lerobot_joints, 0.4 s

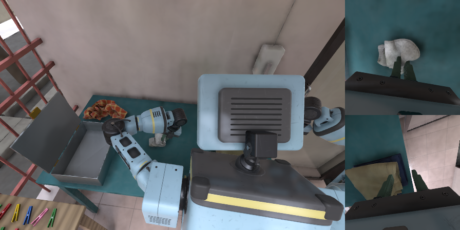R joints 131 57 -67 122 106 -110 67, 428 -264 903, 0 1 -100, 2 -100 0, 49. L joints 125 55 -93 122 79 -107 74, 448 317 744, -4 37 -93, 13 -92 -37, 9. Torso joints 233. Base. Camera -107 202 1569, 67 8 -74, 14 -99 2
{"right_j1.pos": 131.2, "right_j2.pos": 57.5, "right_j3.pos": -67.1, "right_j4.pos": 122.3, "right_j5.pos": 106.3, "right_j6.pos": -110.3, "right_j7.pos": 67.3, "right_grip.pos": 45, "left_j1.pos": 124.7, "left_j2.pos": 55.5, "left_j3.pos": -92.9, "left_j4.pos": 121.8, "left_j5.pos": 79.4, "left_j6.pos": -107.4, "left_j7.pos": 73.7, "left_grip.pos": 8, "t1.pos": 233.3, "forward.pos": 0.0, "left.pos": 0.0, "turn_left.pos": 0.0}

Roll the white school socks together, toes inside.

{"right_j1.pos": 131.3, "right_j2.pos": 57.4, "right_j3.pos": -67.1, "right_j4.pos": 122.3, "right_j5.pos": 106.4, "right_j6.pos": -110.4, "right_j7.pos": 67.4, "right_grip.pos": 45, "left_j1.pos": 124.4, "left_j2.pos": 57.6, "left_j3.pos": -91.6, "left_j4.pos": 122.5, "left_j5.pos": 80.2, "left_j6.pos": -105.4, "left_j7.pos": 72.8, "left_grip.pos": 4, "t1.pos": 233.2, "forward.pos": -0.2, "left.pos": 0.2, "turn_left.pos": 0.0}
